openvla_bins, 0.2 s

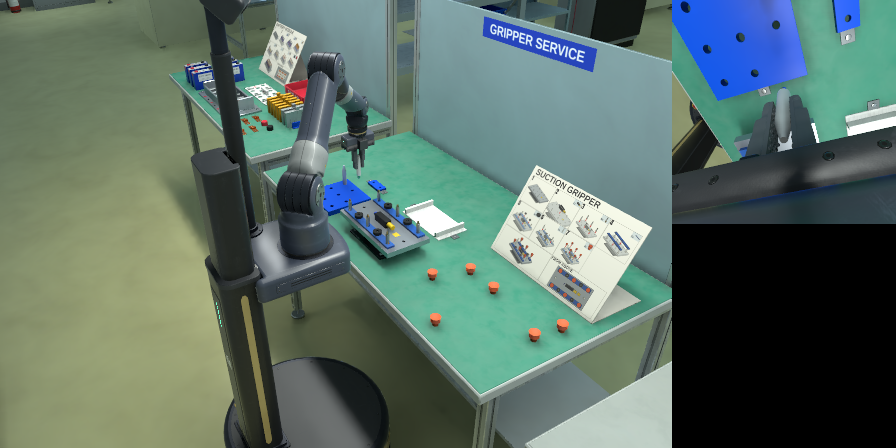R 81 -214 2137, 5 84 55, 88 -29 37, 15. Base. Camera 1140, -5 -84 -54

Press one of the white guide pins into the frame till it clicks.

141 138 93 127 128 128 0 128 128 128
